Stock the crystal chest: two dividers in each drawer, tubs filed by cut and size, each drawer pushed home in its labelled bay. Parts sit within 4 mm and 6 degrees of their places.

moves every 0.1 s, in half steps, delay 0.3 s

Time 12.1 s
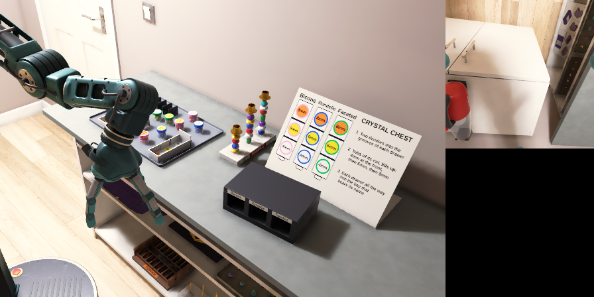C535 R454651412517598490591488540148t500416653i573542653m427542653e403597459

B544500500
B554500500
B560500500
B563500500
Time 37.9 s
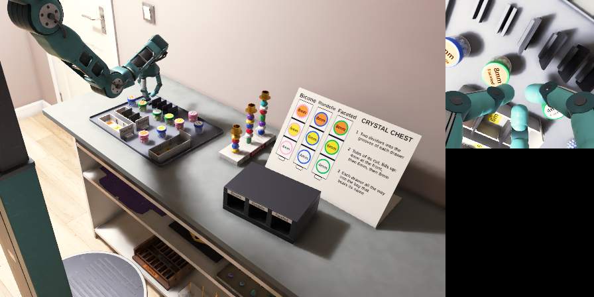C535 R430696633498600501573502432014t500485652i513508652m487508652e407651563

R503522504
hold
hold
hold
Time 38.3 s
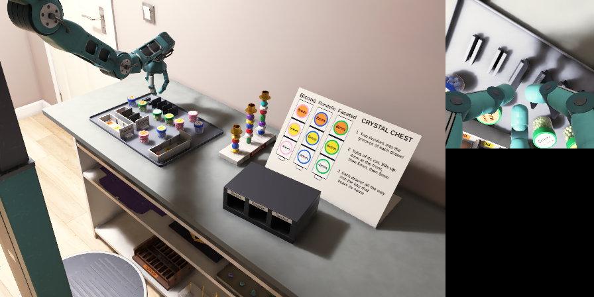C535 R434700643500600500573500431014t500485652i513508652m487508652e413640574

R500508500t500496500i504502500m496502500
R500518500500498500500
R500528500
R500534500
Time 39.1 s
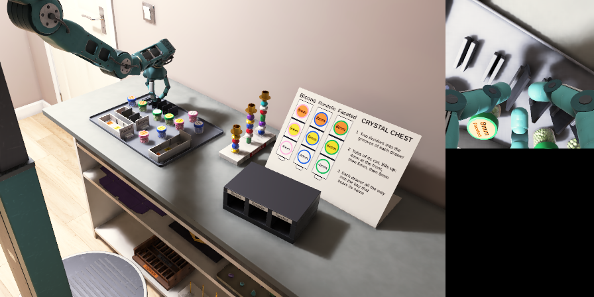C535 R434707643500600500573500432023t500481652i517510652m483510652e413639575

hold
Rt500502500i498499500m502499500
Rt500504500i496498500m503498500
Rt500504500
Rt500504500i496498500m504498500
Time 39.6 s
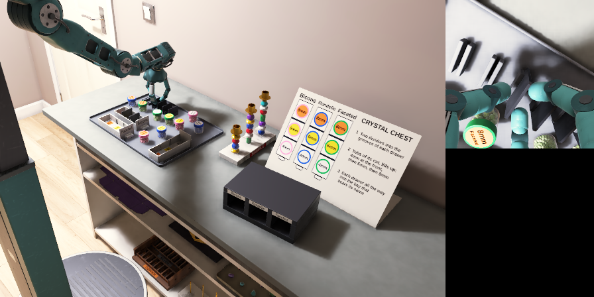C535 R434708643500600501573500432023t500481652i517510652m483510652e413639575

Rt500504500i496498500m504498500
Rt500504500i496498500
Rt500504500i496498500m504498500
Rt500504500i496498500m504498500
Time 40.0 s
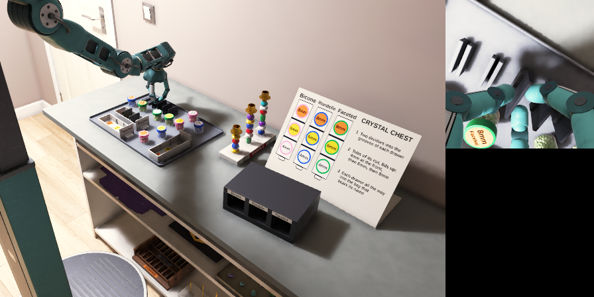C535 R434708643500600501573500432012t500486652i512507652m487507652e413639575

Rt500499500i499500500m504498500
Rt500499500m505497500
Rm505497499
Rt500502499i499499499m501499499
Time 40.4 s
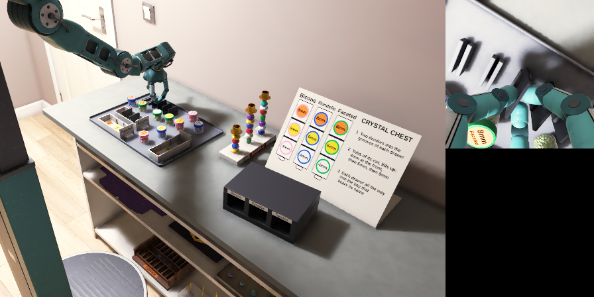C535 R434708643500600501573500432007t500488653i510506653m490506653e413639575

Rt500506497i493496497m505497496
Rt500511495i489493494m510494493
R500498500t500512494i487492492m513492492
R500488500
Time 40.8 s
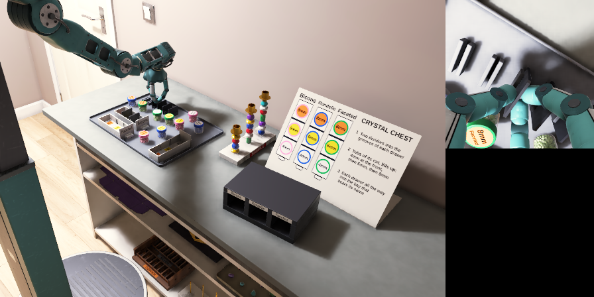C535 R434708643500600501573500432006t500487653i509505652m492504653e413639575

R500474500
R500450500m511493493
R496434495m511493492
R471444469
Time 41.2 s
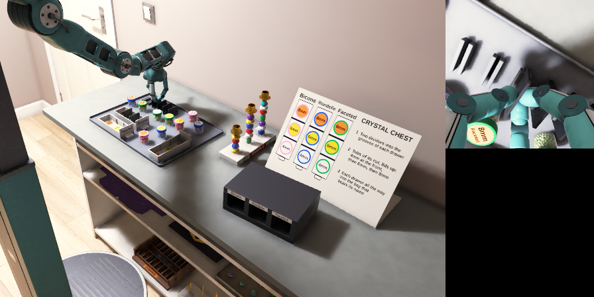C535 R434706643500600501573500432000t500489652i506504651m494503651e413639575

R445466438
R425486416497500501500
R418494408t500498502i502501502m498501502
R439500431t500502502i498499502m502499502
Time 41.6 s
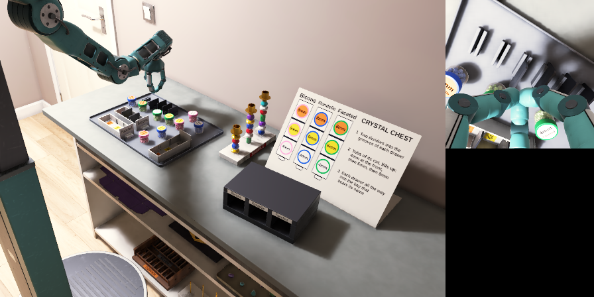C535 R429695637500600501573501432000t500492651i506504651m494503651e408647568

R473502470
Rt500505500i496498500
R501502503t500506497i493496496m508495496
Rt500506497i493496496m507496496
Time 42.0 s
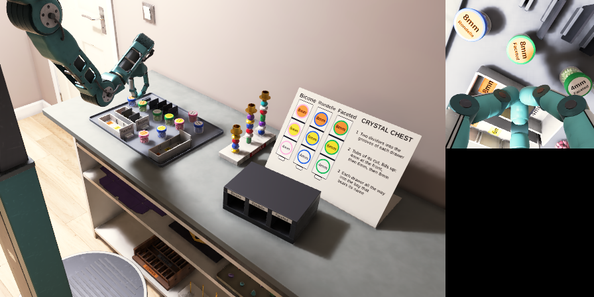C535 R417694623500600501573500432000t500491654i507504654m493504654e400657557

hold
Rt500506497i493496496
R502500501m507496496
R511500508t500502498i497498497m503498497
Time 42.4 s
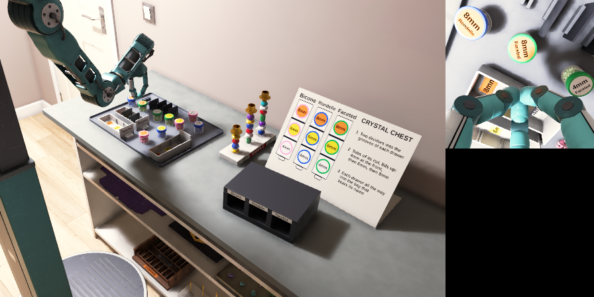C535 R417694624500600500573500432000t500492653i507504654m494504654e400657557

R522500519t500494499i505503499m495503498
R539500537t500489499i510506499m490506499
R556498553t500489500
R564498559t500493500
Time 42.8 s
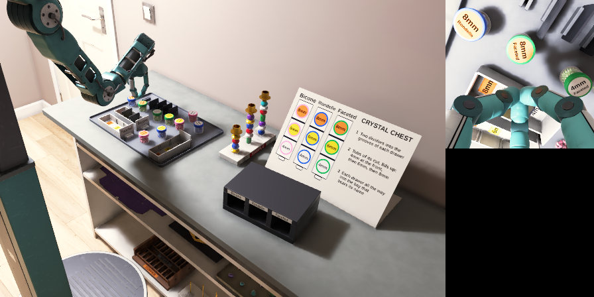C535 R419694625500600500573500432000t500492653i507504653m493504654e400656558

R562498558
R549498544
R530498528
R514500512
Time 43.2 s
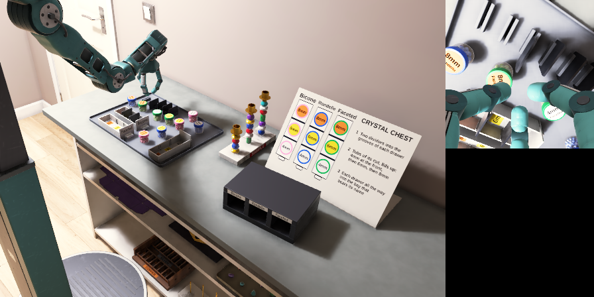C535 R430694635499600499573500432021t500481652i516509652m484509653e408649567

hold
hold
R494504499
R486508497
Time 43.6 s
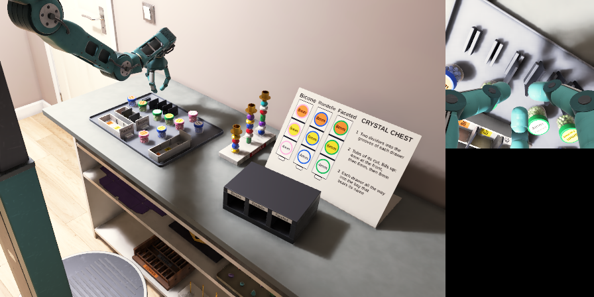C535 R436694641500600500573500432022t500480652i517510652m484510653e413641573

R481518497
R481528497501500498500
R488530498
R496522500
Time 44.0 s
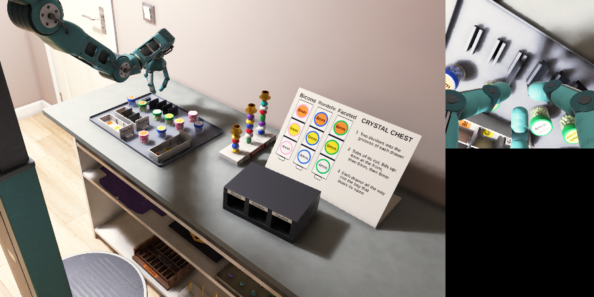C535 R433696640500600500573500432022t500480652i517510652m484510653e412642572

R500512500
hold
hold
hold
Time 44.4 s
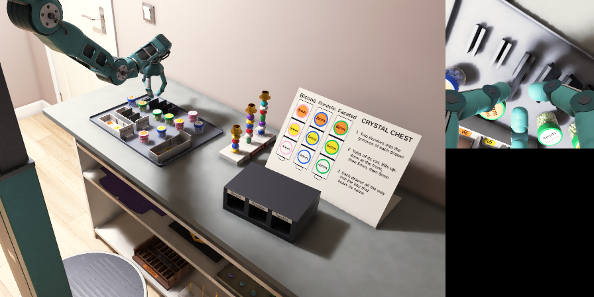C535 R432700640500600500573500432022t500480652i517510652m484510653e410644571

R500506500
R500516500
R500526500
R500532500
R500530500499502502500
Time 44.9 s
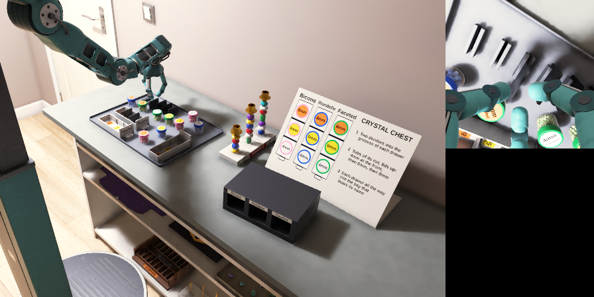C535 R432701640500600500573500432022t500480652i517510652m484510653e410644571

R500520500
R502510501
hold
hold
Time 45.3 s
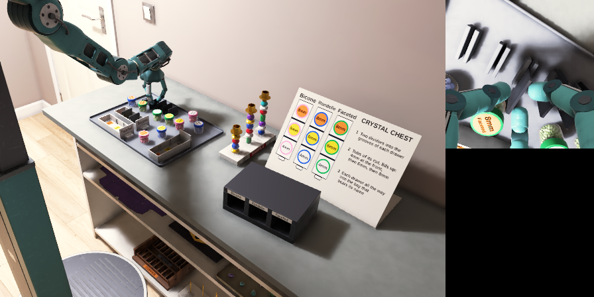C535 R432708640500600500573500431022t500480652i517510652m484510653e411643572

hold
Rt500505500i496498500m505497500
hold
Rt500505500i496498500m505497499
Rt500505500i495497500m506497499
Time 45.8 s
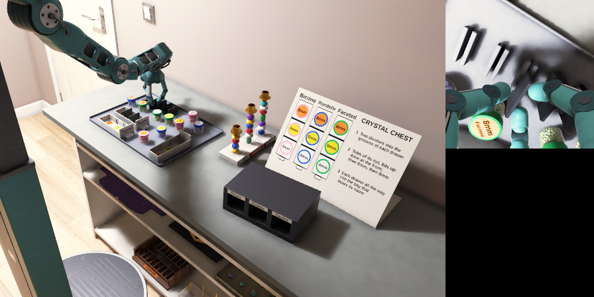C535 R432708640500600500573500431021t500481652i516509652m484509653e411643572

Rt500505500m505497500
Rt500505500i495497500
Rt500500499i495497500m501500500
Rt500499499i495497499
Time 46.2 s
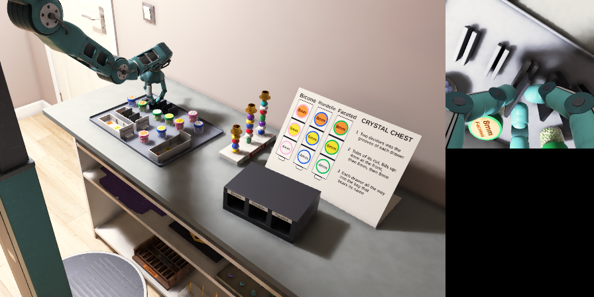C535 R432708640500600500573500431009t500487652i512507653m490506652e411643572

Rt500502499m502499499
Rt500507498i495497497m507496497
Rt500512495i491495494m512493493
Rt500513494i488492492m515491491
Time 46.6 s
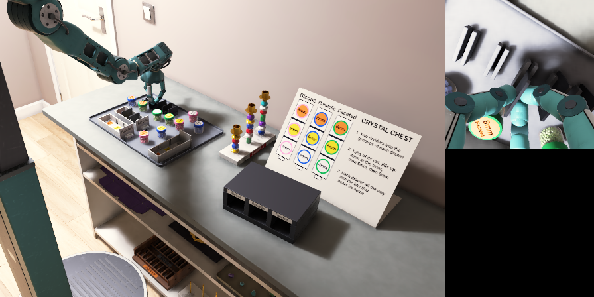C535 R432708640500600500573500431005t500487652i508504653m491505653e411643572

R500494500i488493492
R500484500m513492492
R498466499i487493491
R498444499m513492491
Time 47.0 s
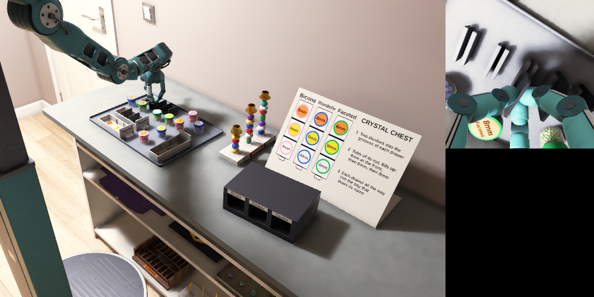C535 R432708640500600500573500431001t500489653i507504652m494504652e411643572

R484438483
R459452453
R435474426500498500500
R422488413
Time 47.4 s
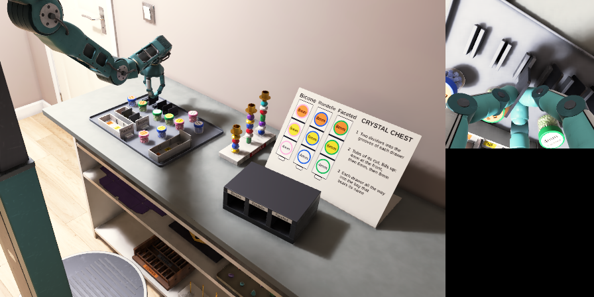C535 R431699640500600500573500431000t500489653i506504652m494504652e410644571

R418496408
R416500407
R418502408
R418502408
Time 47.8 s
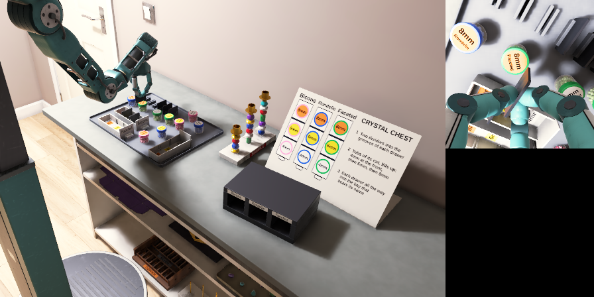C535 R418694625500600501573500432000t500489653i506504652m494504652e402655560

R428506418
R442516435
R463526459
R484528483
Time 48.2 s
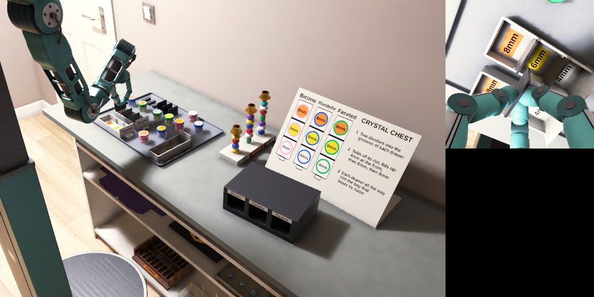C535 R402694606500600501573500432000t500489653i506504652m494504652e390664542

R497522496
hold
hold
hold
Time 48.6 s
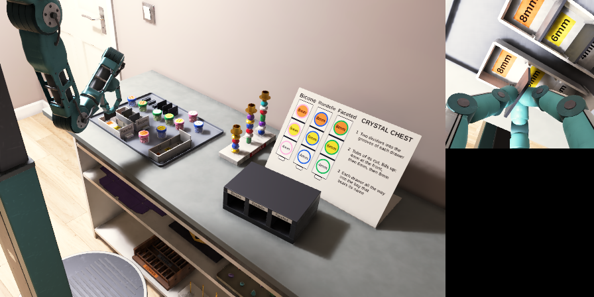C535 R395698599500600500573500432000t500489653i506504652m494504652e384667531

R500500500
R502504501503500504500
R502508501506498506500
R503510499506500506500
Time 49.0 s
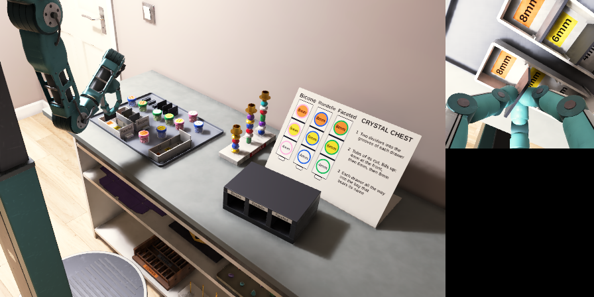C535 R395699599500600500573500432000t500489653i506504652m494504652e384667531

R501512498
R500512500
R500512500500498500500
R500512500
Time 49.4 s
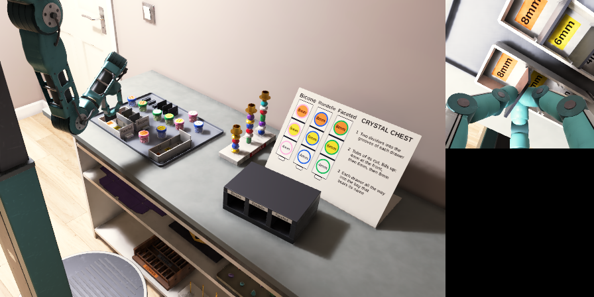C535 R395701599497600503573505432000t500489653i506504652m494504652e384667529

R500512500
R500512500
R500512500
R500512500
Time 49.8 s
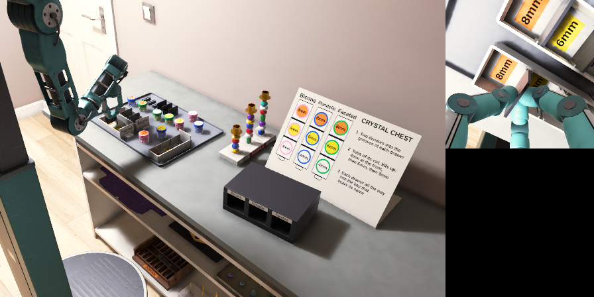C535 R395704599496600503574505433000t500489653i506504652m494504652e384667528

R500512500
R500510500
R500506500
hold
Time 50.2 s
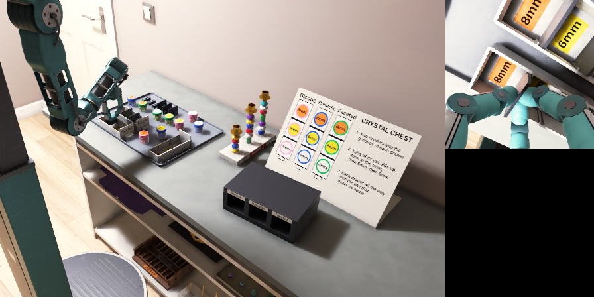C535 R395706599496600503574505433000t500489653i506504652m494504652e383667528

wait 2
Rt500506497i494496496m507496496
Rt500501500i499500500m501500500
Rt500499500i501500500m499500500
Rt500499500i501501500m499501500
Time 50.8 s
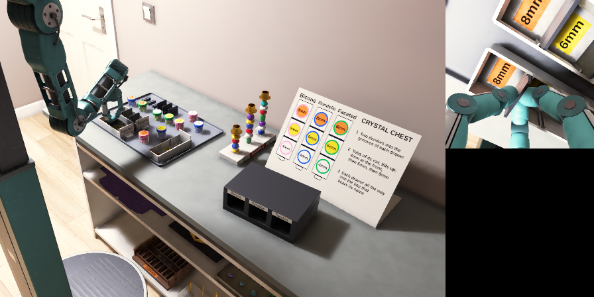C535 R395707599496600503574505433000t500489653i506504652m494504652e383667527

Rt500498499i502501499m498501499
Rt500498499i502501499m498501499
Rt500497500i503502500m496502500
Rt500498500m497502500
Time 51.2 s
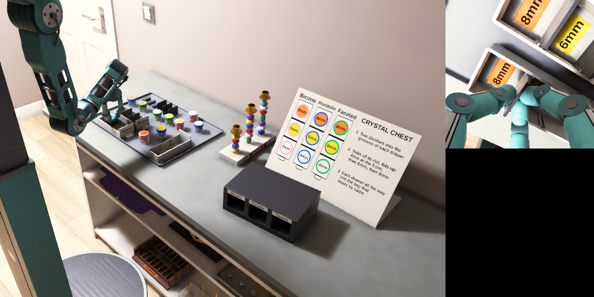C535 R395707599496600503574505433005t500486653i508505652m492505652e383667527

Rt500499500i503502501m497502501
Rt500501500
R500494500
R500484500m499501500
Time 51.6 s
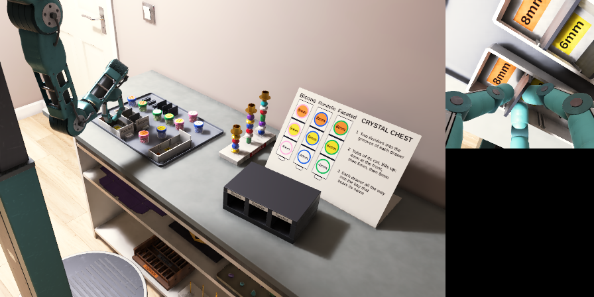C535 R395707599496600503574505433011t500484653i511506652m489506652e383667527

R505466503
R512448507
R536450522
R570470542498502499500
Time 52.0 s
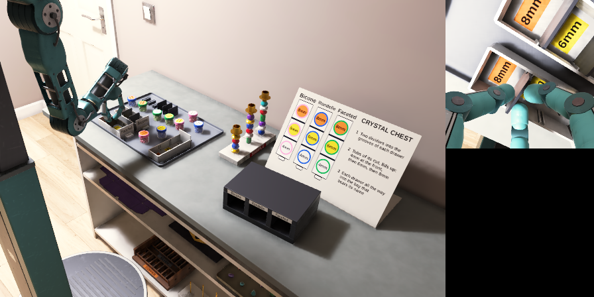C535 R395705599497600504574505433013t500485653i512507652m488507652e383667528

R596490558496502498500
R605496566496500498500
R608496565
R608496565499500497500
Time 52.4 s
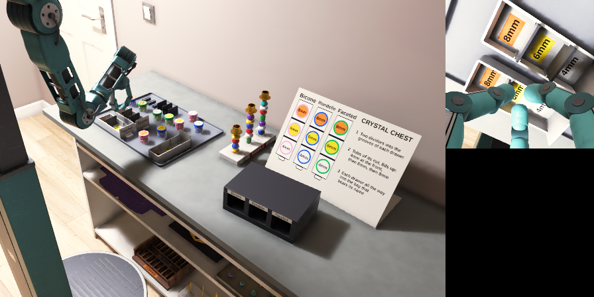C535 R408697607497600503573504432013t500485653i512507652m487507652e392664541

R606496564499502497500
R605494563497502496500
R595500556
R576510545500500496500
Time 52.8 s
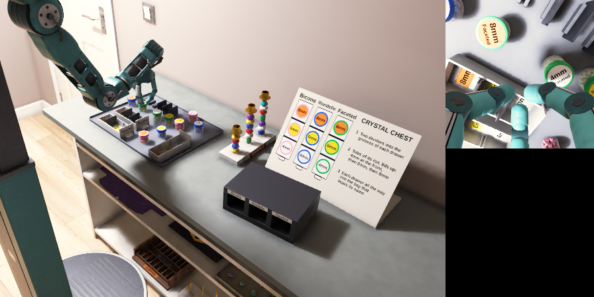C535 R428696619498600501573503432013t500485653i512507652m487507652e403658553

R549518531
R522524514
R504520502
hold
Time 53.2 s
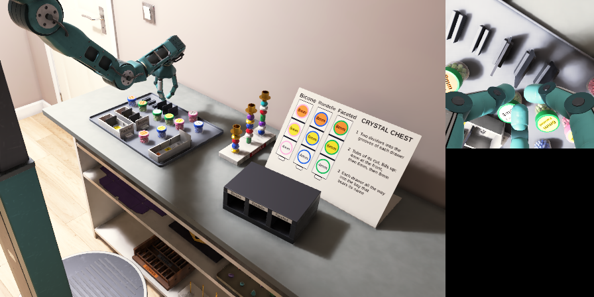C535 R446697629499600500573500432013t500485653i512507652m487507652e417645566

hold
R500502500
hold
hold
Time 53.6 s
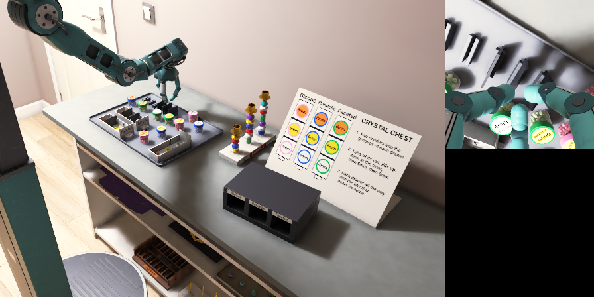C535 R448700630500600500573500432013t500485653i512507652m487507652e419642567

Rt500495500i505503500m496502500
hold
hold
hold
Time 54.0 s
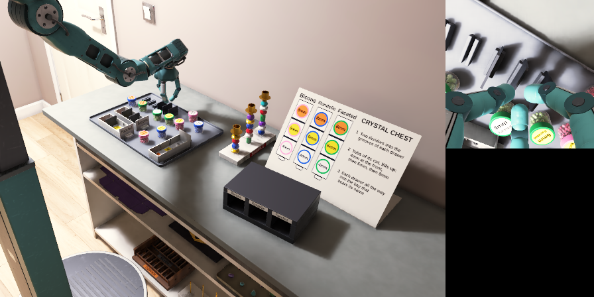C535 R448700630500600500573500432013t500485653i512507652m487507652e418642567

R499504502
R499510502
R499520502
R499532502
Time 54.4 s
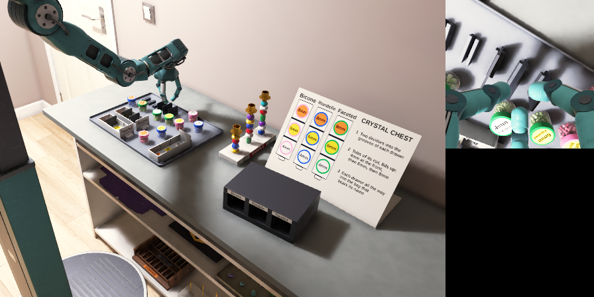C535 R448701630500600500573500432023t500480653i517510652m483510652e418642567

R499534502
R500526500
R500516500500500500500
hold
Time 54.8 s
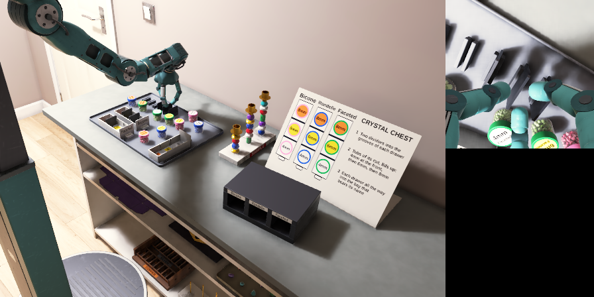C535 R447706631500600500573500432023t500480653i517510652m483510652e419642568

hold
hold
Rt500506500i496498500m504498500
hold
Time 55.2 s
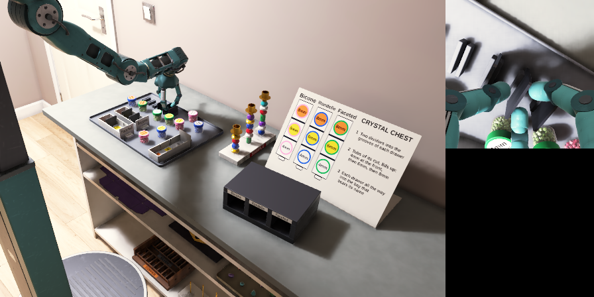C535 R448708631500600500573500432023t500480653i517510652m483510652e419641568

Rt500506500i496497500m504498500
Rt500506500i495497500m504498500
Rt500506500m504498500
Rt500506500i495497500m504498500
Rt500501500i495497500m502499500
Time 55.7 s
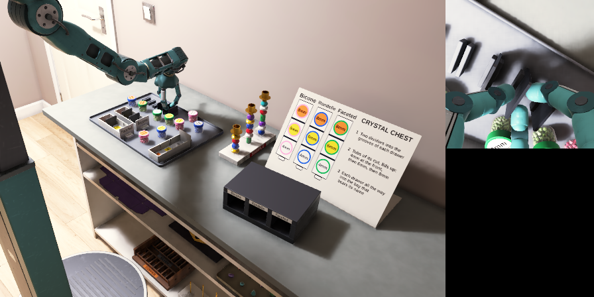C535 R447708631500600500573500432013t500486653i514508653m487508652e419642568

Rt500500499i494497499m500500499
Ri493496499
Rt500507497i495497497m505497498
Rt500512495i492495494m510494495
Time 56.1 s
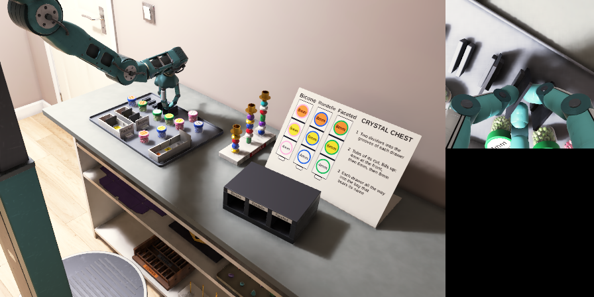C535 R447708631500600500573500432008t500489654i510506654m489506653e419642568

Rt500516493i488493491m514492493
R498494499i487492491
R500484500t500514493
R500466500i488492492
